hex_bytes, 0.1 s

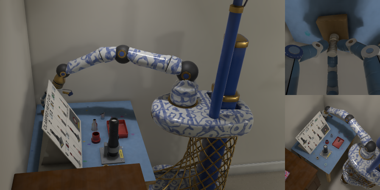R -461 975 1529, -40 92 4, -18 -3 -98, 17, tips 0 -16 146, 15 9 146, -14 8 147. Base. Camera 1026, 3 49 87, 100 -7 0

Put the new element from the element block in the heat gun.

800800800800800800FF68007D980E800800800800800800800800800
